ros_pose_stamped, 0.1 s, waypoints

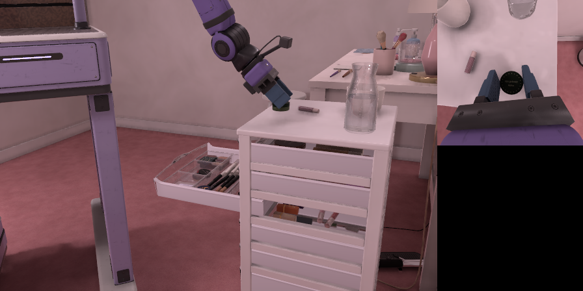R 515 678 295, 39 57 -72, 82 -57 0, 43. Camera 1372 211 504, -89 31 -32, 33 94 -3
pose: {position: {x: 0.5150, y: 0.6778, z: 0.2954}, orientation: {x: -0.821, y: -0.431, z: -0.331, w: 0.174}}
gripper: {position: 0.0429}

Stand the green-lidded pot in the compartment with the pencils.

pose: {position: {x: 0.5007, y: 0.6609, z: 0.3066}, orientation: {x: -0.821, y: -0.429, z: -0.332, w: 0.176}}
gripper: {position: 0.0381}
